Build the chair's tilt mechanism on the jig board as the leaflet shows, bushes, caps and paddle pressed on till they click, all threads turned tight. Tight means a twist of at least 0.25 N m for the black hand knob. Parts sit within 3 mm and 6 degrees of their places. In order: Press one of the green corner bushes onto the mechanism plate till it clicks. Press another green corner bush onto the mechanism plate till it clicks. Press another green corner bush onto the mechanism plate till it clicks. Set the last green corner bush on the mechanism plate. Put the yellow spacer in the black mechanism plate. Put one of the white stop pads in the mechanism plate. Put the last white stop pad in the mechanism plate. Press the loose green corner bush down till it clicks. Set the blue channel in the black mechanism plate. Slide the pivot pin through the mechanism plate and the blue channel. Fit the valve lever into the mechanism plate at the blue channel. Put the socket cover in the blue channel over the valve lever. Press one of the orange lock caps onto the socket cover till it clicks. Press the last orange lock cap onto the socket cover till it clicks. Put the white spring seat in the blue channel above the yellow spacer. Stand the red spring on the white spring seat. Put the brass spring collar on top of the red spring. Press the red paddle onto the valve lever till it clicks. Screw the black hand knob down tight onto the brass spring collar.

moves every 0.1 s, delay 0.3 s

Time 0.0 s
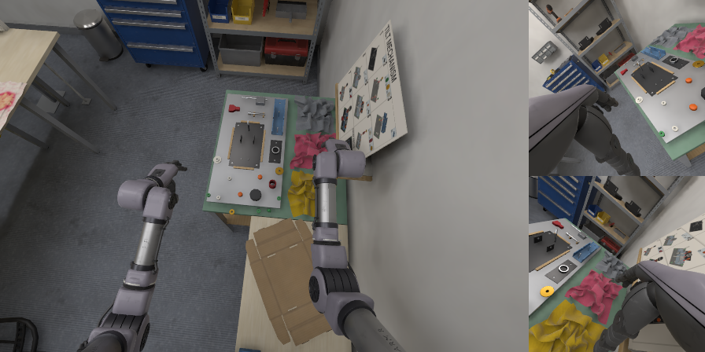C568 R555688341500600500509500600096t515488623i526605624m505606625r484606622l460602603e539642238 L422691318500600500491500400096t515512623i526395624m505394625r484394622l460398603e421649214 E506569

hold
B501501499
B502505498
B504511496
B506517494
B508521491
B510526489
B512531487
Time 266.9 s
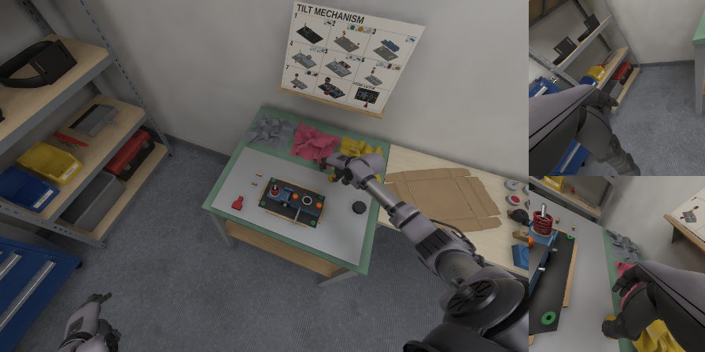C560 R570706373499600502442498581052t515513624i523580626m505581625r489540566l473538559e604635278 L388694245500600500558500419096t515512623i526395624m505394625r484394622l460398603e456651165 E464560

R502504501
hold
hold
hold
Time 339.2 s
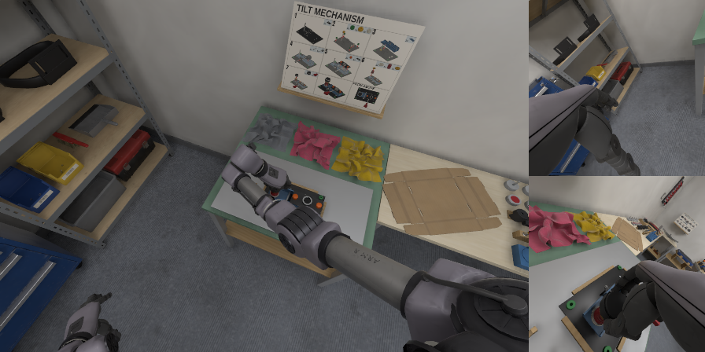C560 R511698356500600501599500487044t514516624i523576625m505576625r488542556l472539551e521626290 L388694245500600500558500419096t515512623i526395624m505394625r484394622l460398603e456651165 E464560

hold
Rt502511499i499493499m500493499r500501500l500501500
R499499500500499500500t501505500i500497500m500497500
Rt499500500i500501500m500500499r500499500l500499500
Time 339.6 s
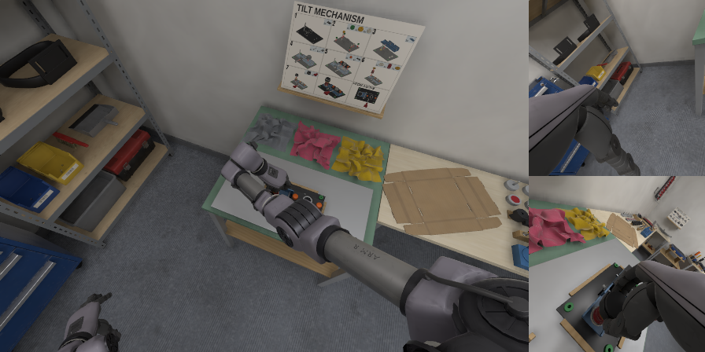C560 R511698356500600500599500484044t515516624i523576625m505576625r488542556l472539551e520624291 L388694245500600500558500419096t515512623i526395624m505394625r484394622l460398603e456651165 E464560

R499500500500495500500t500499500m500501500r500499500l500499500
R499500500500477500500
R499500500500457500500t500499500i500501500m500501500
R499501498500447500500t500498500i500502500
R499501499500445500500t499494500i501506500m500505499r500500502l500500501
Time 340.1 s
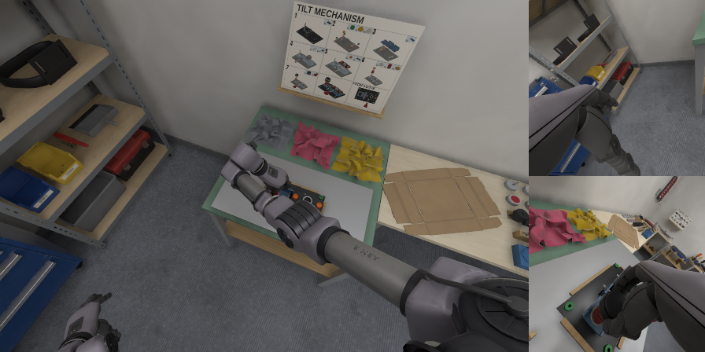C560 R511698356500600500599500487047t515515624i523578625m505578625r488542556l472539551e520625290 L388694245500600500558500419096t515512623i526395624m505394625r484394622l460398603e456651165 E464560

R500500500501444500500t500493500i501507500m500507499r500499505l500499504
R500500500501444500500t500495500m500507499r500499505l500499505
R501500499501445500500i500502500m500503500r500499506l500499505
R501500499501443501500m500500501r500499505l500499505
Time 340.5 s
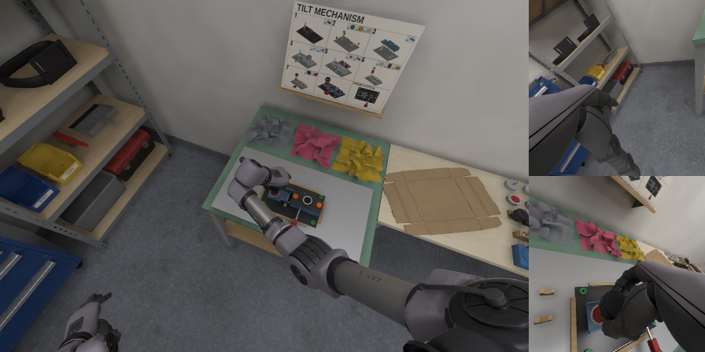C560 R510698356500600499583501556052t515513624i523580625m505581625r488542556l472539551e530642272 L388694245500600500558500419096t515512623i526395624m505394625r484394622l460398603e456651165 E464560

R501500500500443501500r500499504
R501500500500443501500
R500499500500444501500m500499500r500500501
R500500500500444501500
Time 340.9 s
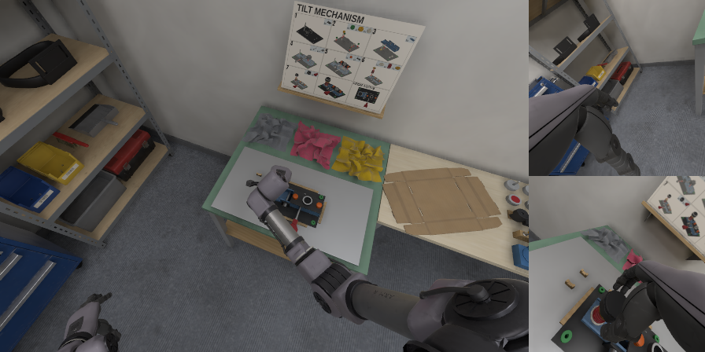C560 R510698355500600499515501599063t515508624i524585625m505587625r489540563l473538557e545650259 L388694245500600500558500419096t515512623i526395624m505394625r484394622l460398603e456651165 E464560

R500500500500445501500
R500499500499444501500
R501499500499443501500
R501499501499445501500
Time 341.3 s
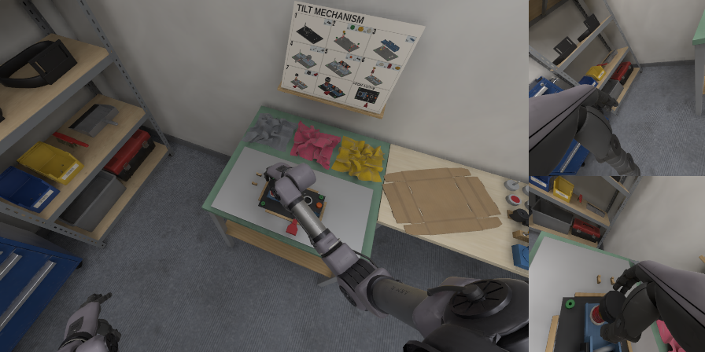C560 R510698355501600500436501577062t515508624i524585625m505585626r489540565l473537559e561651265 L388694245500600500558500419096t515512623i526395624m505394625r484394622l460398603e456651165 E464560

R501499501498445501500
R501499501498444501500
R501499501499448500500
R500499500499452500500
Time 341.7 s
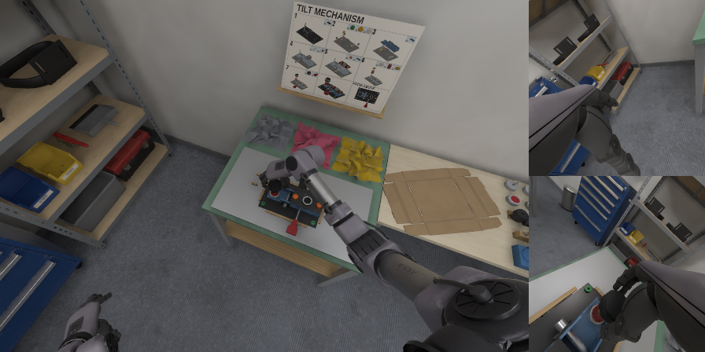C560 R511698355501600501401501515062t515508624i524585625m505585625r489540566l473537559e565644282 L388694245500600500558500419096t515512623i526395624m505394625r484394622l460398603e456651165 E464560

R499498499498465500500
R500498499499484499500
R501499499499495499500
hold
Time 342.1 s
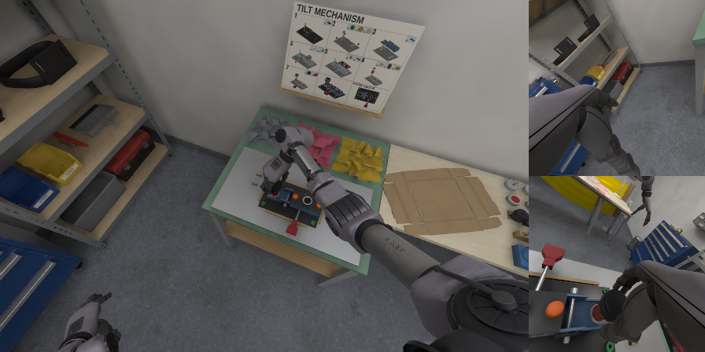C560 R511699356500600501426501433062t515508624i524585625m505585625r489540566l473537559e549630300 L388694245500600500558500419096t515512623i526395624m505394625r484394622l460398603e456651165 E464560

hold
hold
R500500499500501500500t500504500i500496500m500496500
Rt500506500i500495500m500495500
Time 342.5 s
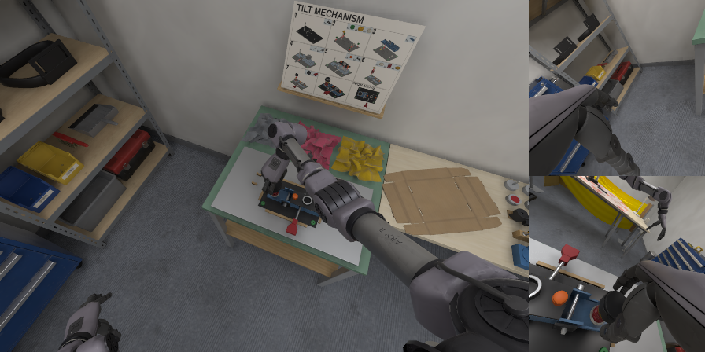C560 R511698355500600500437500423062t515508624i524585625m505585625r489540566l473537559e543624304 L388694245500600500558500419096t515512623i526395624m505394625r484394622l460398603e456651165 E464560

R500500500500501500500i500495500m500495500
R500500501500502500500t500505500i500495500m500495500
Rt500504500i500495500m500495500
R501501500500504500500t500504500i500495500m500495500
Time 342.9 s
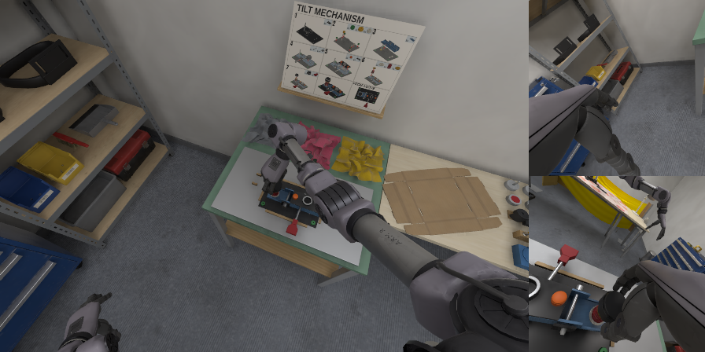C560 R511698355500600500436500423056t515511624i524582625m505582626r489540566l473537559e544625304 L388694245500600500558500419096t515512623i526395624m505394625r484394622l460398603e456651165 E464560

R500501500500520500500t500499500i500501500m500495500
R500501500500538500500t501502500i500499500m500499500
R501501499500550500500t501507500i500496500m500496499r500500499l500500499
R501500499500555500500t501512499i499493499m500494498r500500497l500500497
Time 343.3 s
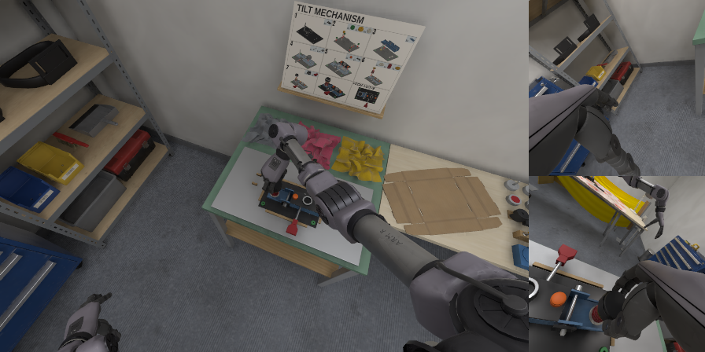C560 R511698355500600500433500425048t515515624i523578625m505577626r489540566l473537559e545626303 L388694245500600500558500419096t515512623i526395624m505394625r484394622l460398603e456651165 E464560

R500500499500557500500t501513498m500492498
R499500499501556501500t501513498i499492499m500491498r500500497
R499500499501557501500r500500497l500500498
R499500500501557501500m500491498l500500498
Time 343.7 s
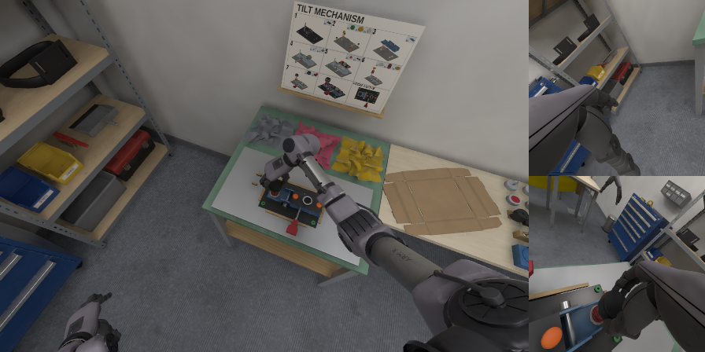C560 R511698355501600500401501483046t515516625i523577626m505577626r489540565l473537558e562640288 L388694245500600500558500419096t515512623i526395624m505394625r484394622l460398603e456651165 E464560

R499500500501556500500t503513498r500500497l500500498
R499500500501556500500r500501497l500501498
R499500500500557500500
R499500500500557499500
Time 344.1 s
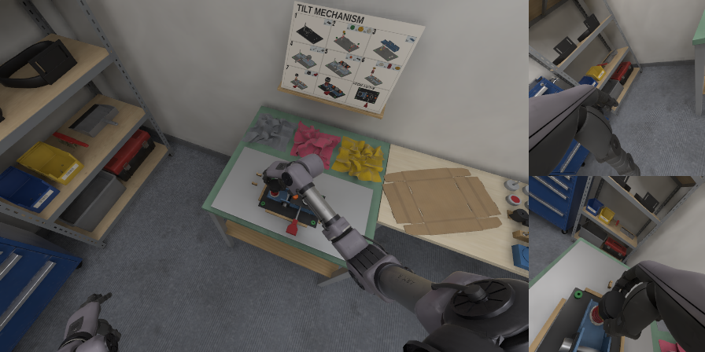C560 R511698355500600499422501562045t514516624i523576625m505577626r489540561l473537555e564649269 L388694245500600500558500419096t515512623i526395624m505394625r484394622l460398603e456651165 E464560

R499500500501557499500r500501498l500501498
R498500500501556499500
R498500500500557499500
R498500501500557499500t501514498i500494499r500501499l500501499
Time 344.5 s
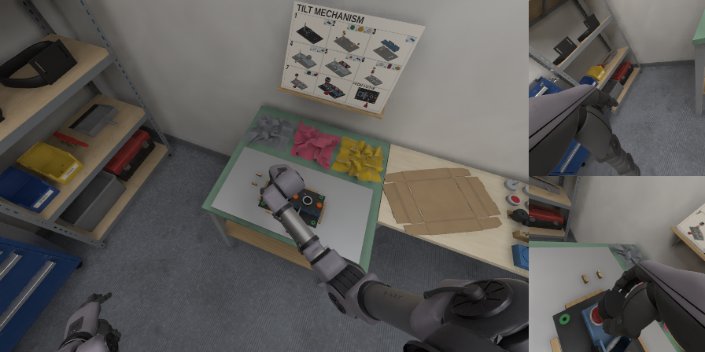C560 R511698356499600499494501600045t515516624i523576625m505577626r488541558l473538553e550651259 L388694245500600500558500419096t515512623i526395624m505394625r484394622l460398603e456651165 E464560

R499500501500558499500
R499500501500556499500
R499500501500554499500
R499500501499552500500t504514498
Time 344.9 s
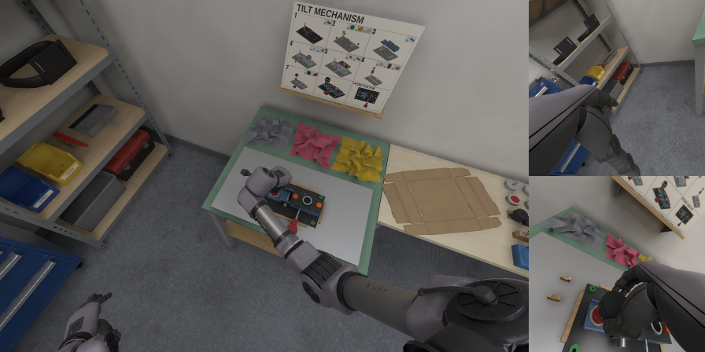C560 R511698356499600500570501571045t514516624i523576625m505576626r488542556l472539551e534645267 L388694245500600500558500419096t515512623i526395624m505394625r484394622l460398603e456651165 E464560

R499499500499539500500
R499499500500519499500
hold
hold
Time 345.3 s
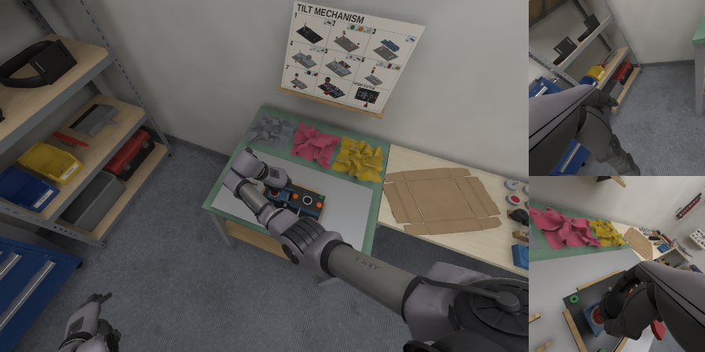C560 R511699356499600500600501500045t513517624i523576625m505577626r488543556l472540551e522630286 L388694245500600500558500419096t515512623i526395624m505394625r484394622l460398603e456651165 E464560

Rt503512498
Rt502506499i500497499m500496499
R499499501500499501500t499500500i500501500m500500501
R499499501500498501500t500499500m500501500
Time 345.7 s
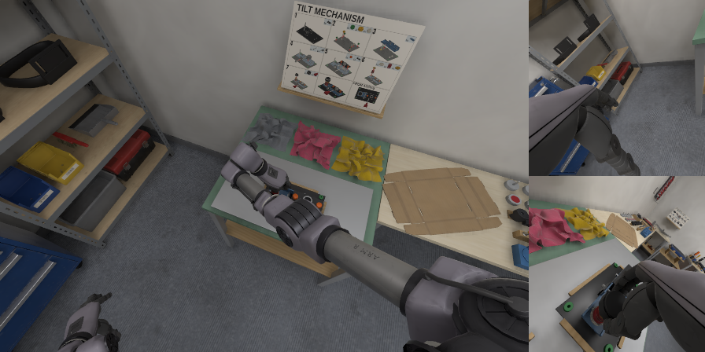C560 R511698356500600500599500483045t514517624i523577625m505577626r488543556l472540551e520624291 L388694245500600500558500419096t515512623i526395624m505394625r484394622l460398603e456651165 E464560

R499499501500495500500
R499500501500477500500t500499500i500501500m500501499
R499500500500457500500t500498500i500501500m500501500
R500501497500447500500t500495500i500505500m500505500r500500501l500500501
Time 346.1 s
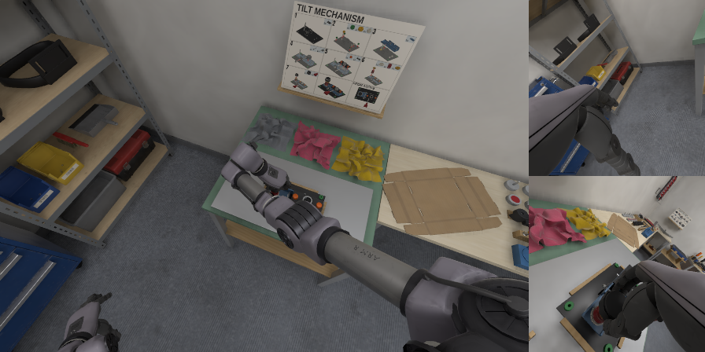C560 R511698356500600500599500485048t514515624i523579625m505579626r488543556l472540551e520625291 L388694245500600500558500419096t515512623i526395624m505394625r484394622l460398603e456651165 E464560

R500501498500445500500t501493500i501506500m500507500r500499505l500499504
R500500500501444499500m500505499r500497506
R500500500501443500500r500497507l500499505
R500500499500444500500t500499500r500499505l500499504
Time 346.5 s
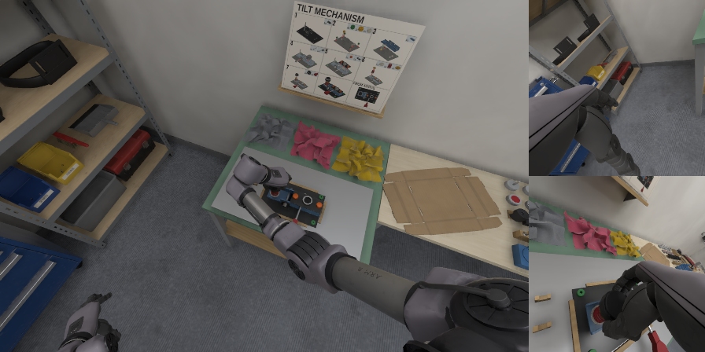C560 R510698356499600499589501546054t514512624i524582625m505582626r488543556l472540551e527638276 L388694245500600500558500419096t515512623i526395624m505394625r484394622l460398603e456651165 E464560

R500500499501444500500r500500504l500499504
R500500500501444501500
R501500499500444501500
R501499500500444501500r500500501l500500501
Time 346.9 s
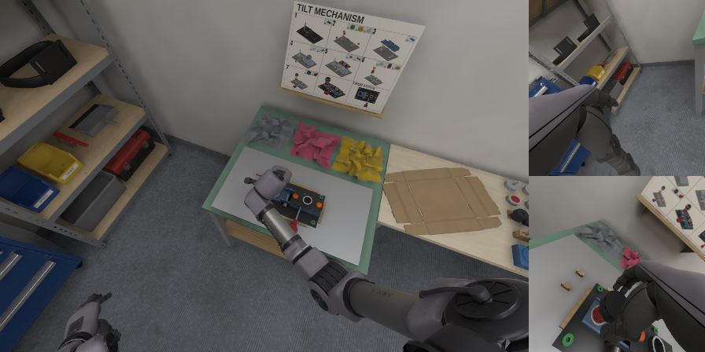C560 R510698356501600499525501597062t515508624i524585625m505586625r489540564l473538557e541649261 L388694245500600500558500419096t515512623i526395624m505394625r484394622l460398603e456651165 E464560

R500499500500444501500
R500499500500444501500
R500499500499443501500
R500499500499443501500
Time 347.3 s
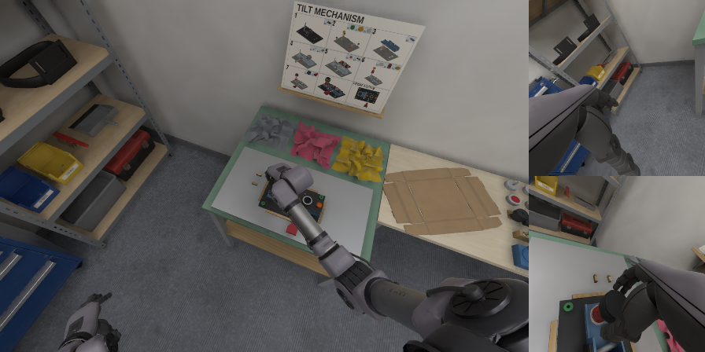C560 R511698355501600500445501583062t515508624i524585625m505586625r489540566l473538559e557651262 L388694245500600500558500419096t515512623i526395624m505394625r484394622l460398603e456651165 E464560

R500499501499444501500
R501499501499443501500
R501499501499445501500
R500499501499447501500
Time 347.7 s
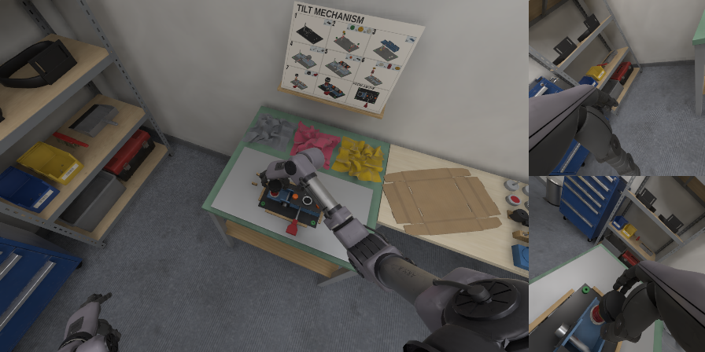C560 R511699355502600501401501515062t515508624i524585625m505586625r489540566l473538560e566646278 L388694245500600500558500419096t515512623i526395624m505394625r484394622l460398603e456651165 E464560

R499499500498452500500
R499498499498465500500
R499498499499483500500
R501499498
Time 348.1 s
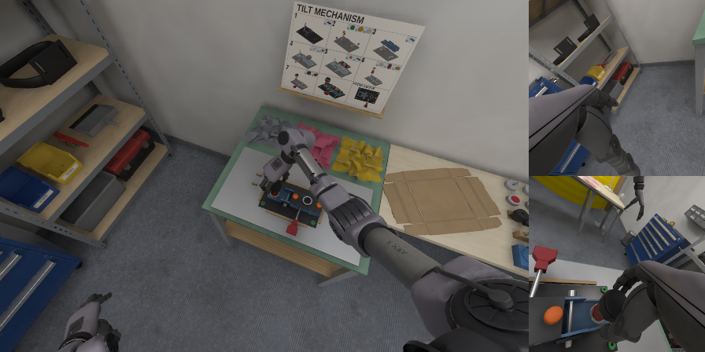C560 R511699356500600501420501440062t515508624i524585625m505586625r489540566l473538560e554634296 L388694245500600500558500419096t515512623i526395624m505394625r484394622l460398603e456651165 E464560

R501500498500499499500
R500500500
hold
hold
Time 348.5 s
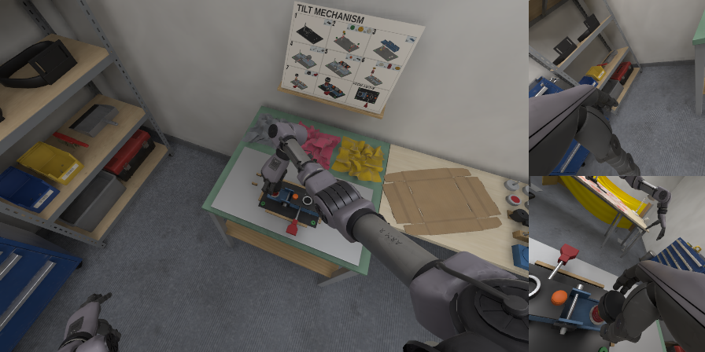C560 R511698355500600500436500423062t515508624i524585625m505586625r489540566l473538560e544625304 L388694245500600500558500419096t515512623i526395624m505394625r484394622l460398603e456651165 E464560

Rt500504500i500496500m500497500
R500500500500501500500t500506500i500495500m500495500
R500500500500502500500i500495500
Rt500505500i500495500m500495500
R500500500500501500500t500504500i500495500m500495500
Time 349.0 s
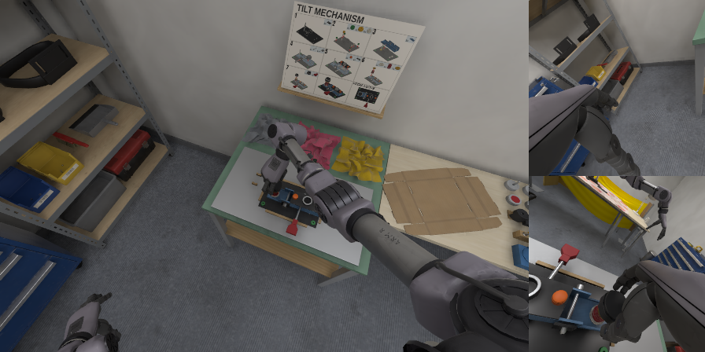C560 R511698355500600500437500423061t515508624i524584625m505585625r489540566l473538560e543625304 L388694245500600500558500419096t515512623i526395624m505394625r484394622l460398603e456651165 E464560

R500500500500504500500t500504500i500495500m500495500
R500501500500521500500t500499500i500499500m500495500
R500500500500538500500i500501500m500499500
R500500499500548500500t500504500i500497500m500499500r500500499
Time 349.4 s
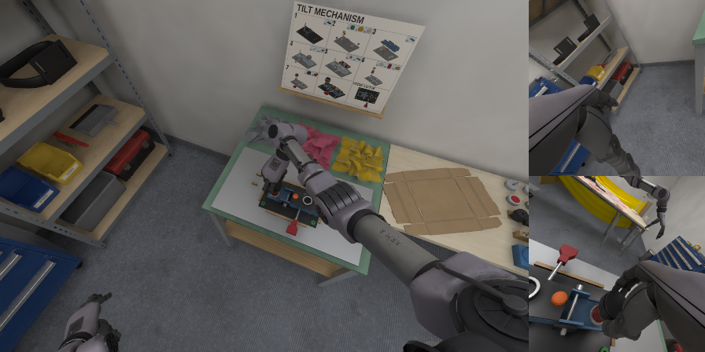C560 R511698355500600500435500424049t515514624i523578625m505579625r489540566l473538560e544625303 L388694245500600500558500419096t515512623i526395624m505394625r484394622l460398603e456651165 E464560

R500500500500555500500t501510499i500494499m500497499r500500497l500500497
R500500500500556501500t501514498i499492499m500494498
R499500500501557501500m500493498r500500497
R499500501501557501500i499493499m500492498r500500497l500500498
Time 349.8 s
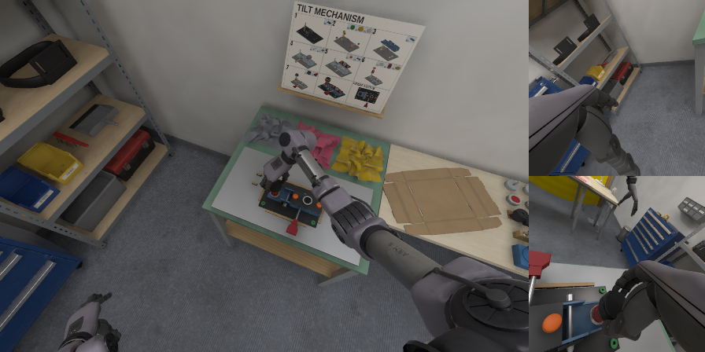C560 R511698355501600500407501463048t515514624i523578625m505578625r489540566l473538560e558637293 L388694245500600500558500419096t515512623i526395624m505394625r484394622l460398603e456651165 E464560

R499500501501557500500l500500498
R499500501501557500500r500500497l500500498
R499500501501556500500r500500497l500500498
R500500500501557499500
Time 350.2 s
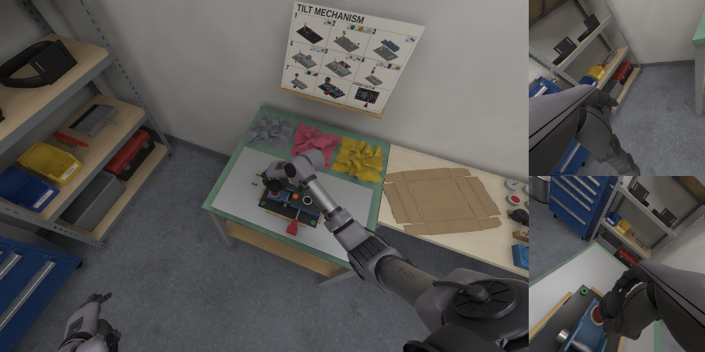C560 R511698355500600499410501544045t515516624i523577625m505577625r489540562l473538556e566648274 L388694245500600500558500419096t515512623i526395624m505394625r484394622l460398603e456651165 E464560

R500500500501557499500r500501497l500501498
R500500501501556499500
R500500501500557499500
R499500500500556499500r500501499l500501498
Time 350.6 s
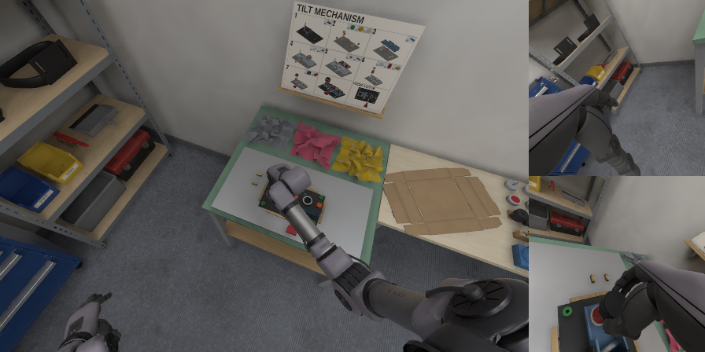C560 R510698355499600499473501596045t515516624i523576625m505577625r489540559l473538554e554651260 L388694245500600500558500419096t515512623i526395624m505394625r484394622l460398603e456651165 E464560

R499500500500556498500
R500500500500557498500
R500500500500556499500t501513499r500501499l500501499
R500499500499554499500
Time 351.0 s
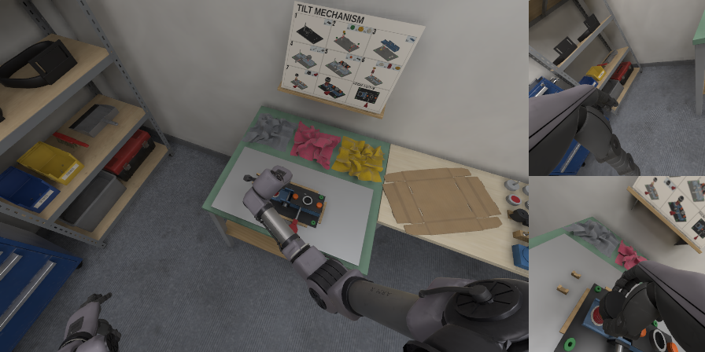C560 R510699356498600500553501585045t515516624i523576625m505577625r488541556l473539552e538647263 L388694245500600500558500419096t515512623i526395624m505394625r484394622l460398603e456651165 E464560

R499500500499553499500
R499499500499538499500
R500499499499518500500t504512498
R500499499499505500500
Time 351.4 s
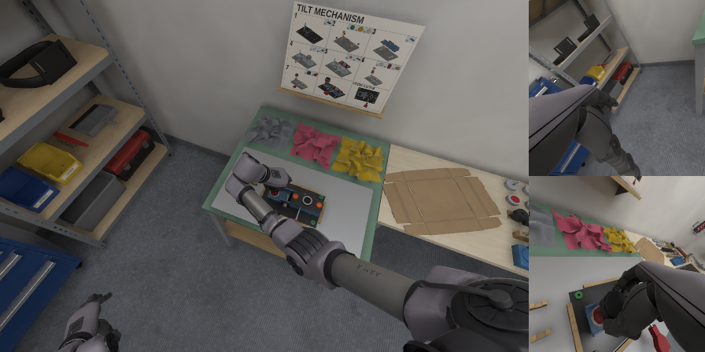C560 R511699356499600501598501518045t514516624i523576625m505577625r488542555l472540551e525635281 L388694245500600500558500419096t515512623i526395624m505394625r484394622l460398603e456651165 E464560

hold
hold
hold
Rt500506500i500497500m500496500
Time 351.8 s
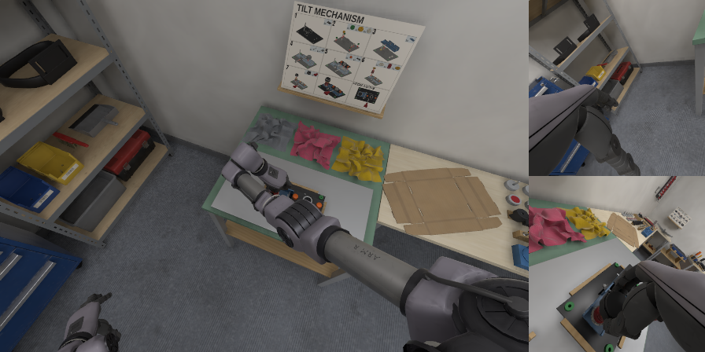C560 R511699356500600500599500484045t515517624i523577625m505577625r488543555l472540550e520624291 L388694245500600500558500419096t515512623i526395624m505394625r484394622l460398603e456651165 E464560

R499499500500499500500t499500500i500501500m500501500
Rt500499500
R499500500500495500500
R499500501500477500500t500499500i500501500m500501500
R499501500500457500500t500498500i500501500m500501500
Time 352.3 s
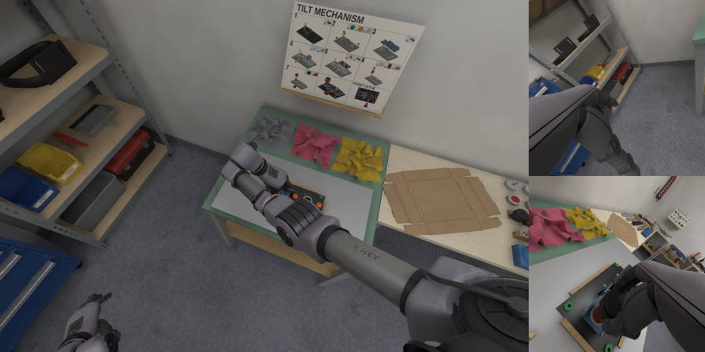C560 R511698356500600500599500484047t515516624i523578625m505579625r488543555l472540550e520624291 L388694245500600500558500419096t515512623i526395624m505394625r484394622l460398603e456651165 E464560

R500502498500447500500t500494500i500505500m500505500r500500501l500500501
R500501498501444500500t500493500i501506500m500507500r500499505l500499504
R500500500501444500500t500495500m500505500r500499506l501498506
R500500499501443500500m500502500r500500506l501498506
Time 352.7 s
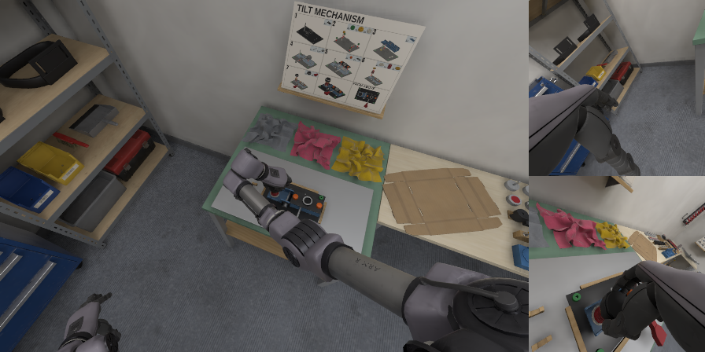C560 R510698356499600499596501527050t515514624i523579625m505580625r488543555l472540550e524633282 L388694245500600500558500419096t515512623i526395624m505394625r484394622l460398603e456651165 E464560

R501500499501443500500r500499505l500499505
R501500499501443501500r500499504l500499503
R501499500501445501500r500498503
R500499500501444501500r500499502
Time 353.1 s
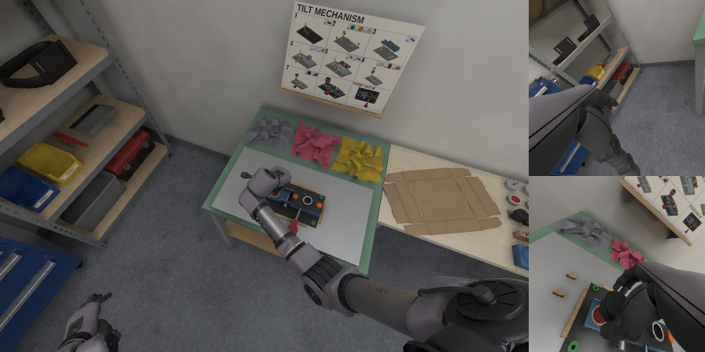C560 R510699356500600499554501584061t515509624i524585625m505586625r488542561l473538556e537647264 L388694245500600500558500419096t515512623i526395624m505394625r484394622l460398603e456651165 E464560

R500500500500444501500
R501500500500444501500
R501499500500445501500
R500499500500444501500
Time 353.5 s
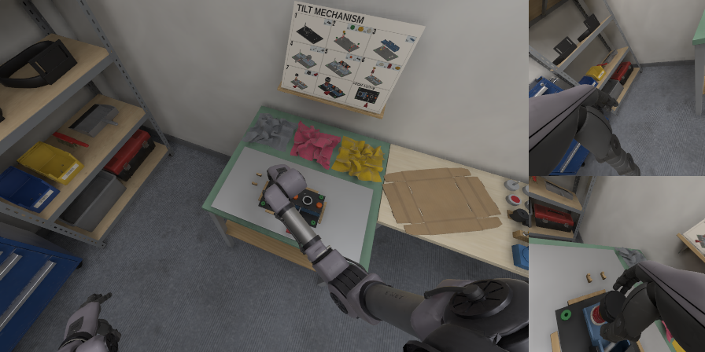C560 R510699355501600500463501593062t515508624i524585625m505586625r489540566l473537559e553652260 L388694245500600500558500419096t515512623i526395624m505394625r484394622l460398603e456651165 E464560

R500499501499443501500
R501499501499444501500
R501499501499444501500
R501499501499445501500
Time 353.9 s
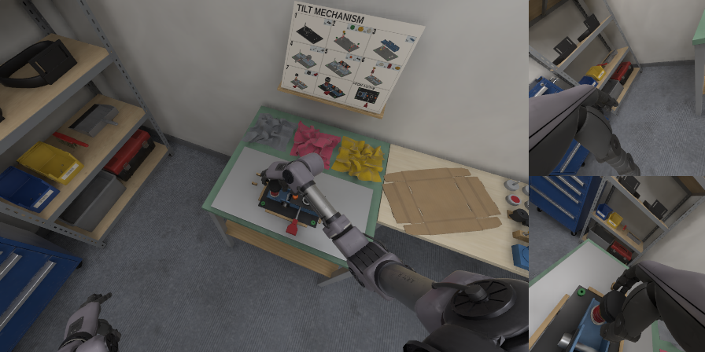C560 R511699355501600501406501535062t515508624i524585625m505586625r489540566l473537559e566648273 L388694245500600500558500419096t515512623i526395624m505394625r484394622l460398603e456651165 E464560

R500498501499449500500
R500499501499452500500
R499499500499465500500
R500498499499482500500
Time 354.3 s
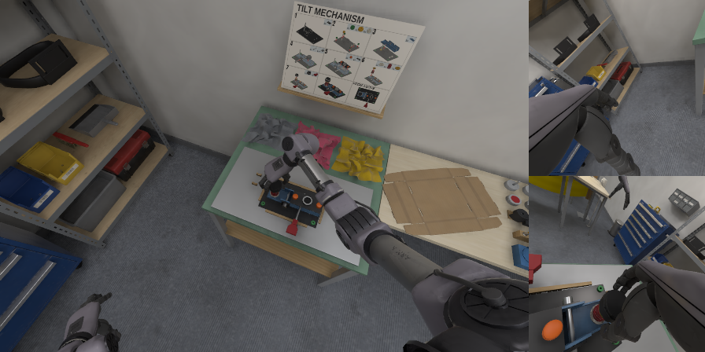C560 R511699355500600501411501455062t515508624i524585625m505586625r489540566l473537559e558638292 L388694245500600500558500419096t515512623i526395624m505394625r484394622l460398603e456651165 E464560

hold
hold
hold
Rt500504500i500496500m500496500
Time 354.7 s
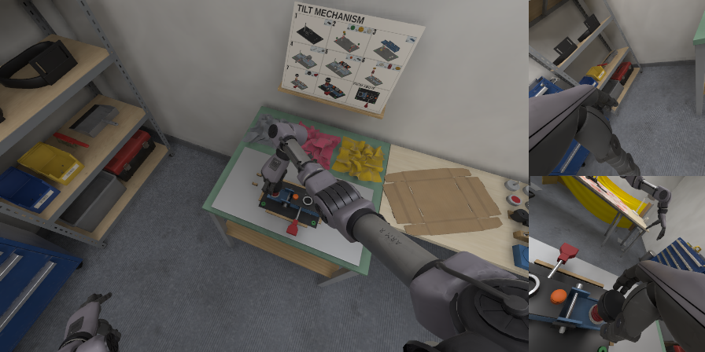C560 R511698355499600500437500423062t515508624i524585625m505586625r489540566l473537559e544625304 L388694245500600500558500419096t515512623i526395624m505394625r484394622l460398603e456652165 E464560

R500500500500501500500t500505500i500495500m500495500
Rt500505500m500495500
R500500500500502500500t500505500i500495500m500495500
Rt500504500i500495500m500495500
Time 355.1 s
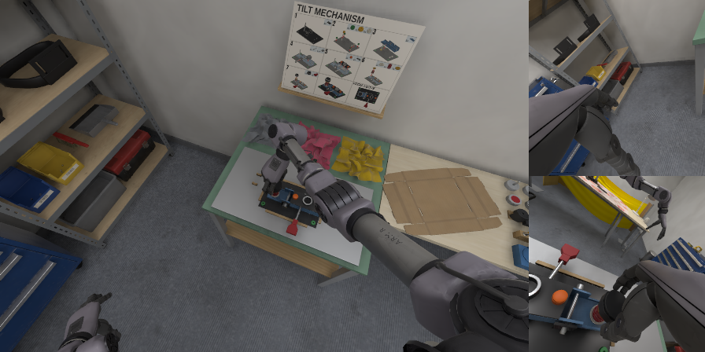C560 R511698355500600500436500423058t515510624i524583625m505584625r489540566l473537559e544625304 L388694245500600500558500419096t515512623i526395624m505394625r484394622l460398603e456651165 E464560

R500500500500504499500t500504500i500495500m500495500
R500500500500520499500t500499500i500500499m500495500
R500501500500536500500t500501500i500499500m500499500
R500501499500547501500t500506499i500496499m500498499r500500499
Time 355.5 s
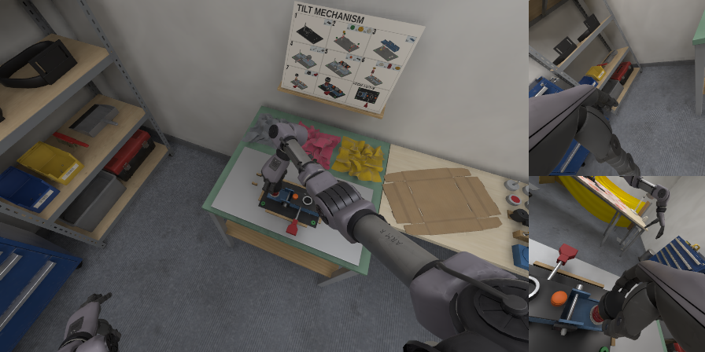C560 R511698355500600500434500425048t515515624i523578625m505578625r489540566l473537559e544625304 L388694245500600500558500419096t515512623i526395624m505394625r484394622l460398603e456651165 E464560

R500500500500553501500t501511499i500494500m500495499r500500497l500500498
R500500500500556501500t501513498i499493499m500493498
R499500500501556500500r500500497l500500497
R499500500501557500500t501512498i499493499m500491498r500500497
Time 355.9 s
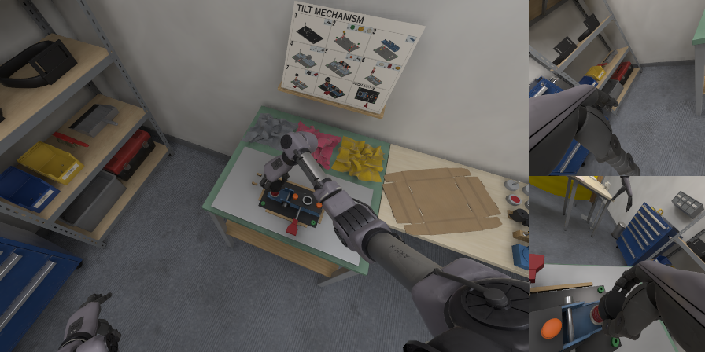C560 R511699355501600500404501471047t515515624i523577625m505577626r489540565l473537559e557637293 L388694245500600500558500419096t515512623i526395624m505394625r484394622l460398603e456651165 E464560

R499500500501557501500m500492498l500500498
R499499500501556501500t502513498r500500497l500500498
R499499500501557500500r500501497l500500498
R499500500501557499500
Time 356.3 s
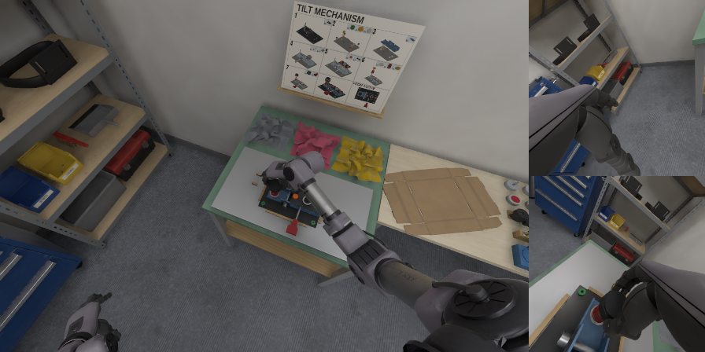C560 R511699355501600499414501551045t514516624i523577625m505577625r489540561l473537556e566648274 L388694245500600500558500419096t515512623i526395624m505394625r484394622l460398603e456651165 E464560

R499500500501558499500r500501498l500501498
R499499500500557499500
R499500501500556499500r500501498l500501498
R499500501500556499500
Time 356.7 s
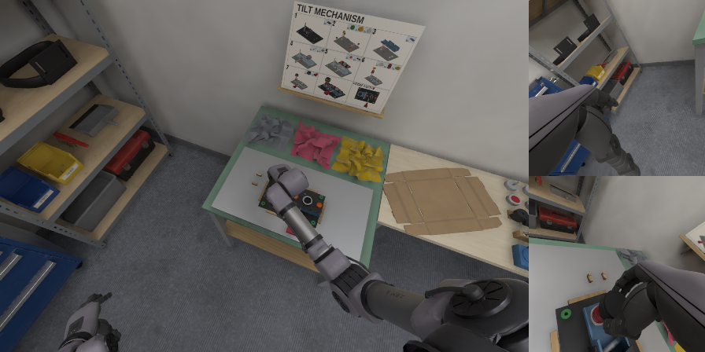C560 R511699356499600499481501598045t514517624i523577625m505577625r488541558l473537554e554652260 L388694245500600500558500419096t515512623i526395624m505394625r484394622l460398603e456651165 E464560

R499499500500556499500
R499499501500557499500r500501499l500501499
R499499501500557499500
R499499501500555499500
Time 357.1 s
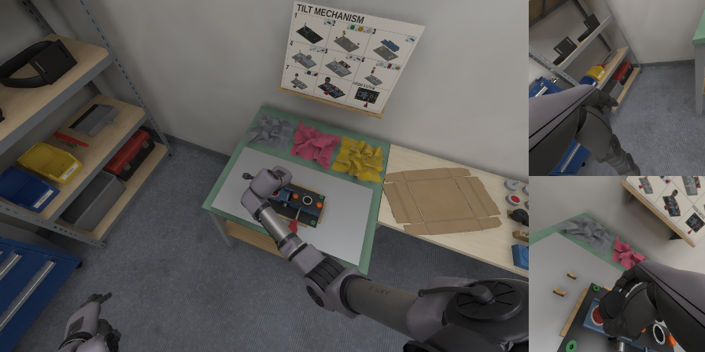C560 R511699356499600499560501580045t514516624i523576625m505577625r488542556l473539552e538648263 L388694245500600500558500419096t515512623i526395624m505394625r484394622l460398603e456651165 E464560

R499499501499554499500
R499499500499540499500t504513499l500501500
R499498500499520500500
hold
